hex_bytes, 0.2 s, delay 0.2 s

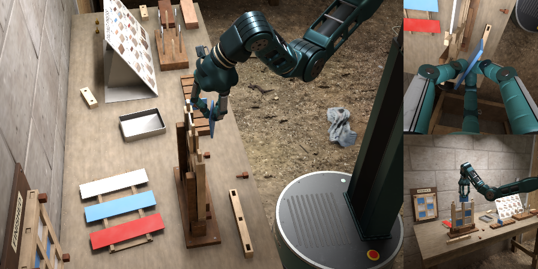R 16 765 863, -5 100 -1, 99 4 -12, 3, tips 0 -14 153, 7 4 152, -7 4 152. Base. Camera 1926, -1 70 72, 100 2 0

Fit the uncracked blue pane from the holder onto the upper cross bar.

7A775B7FA83B8126EEFFF800800800800800800800800800800800800
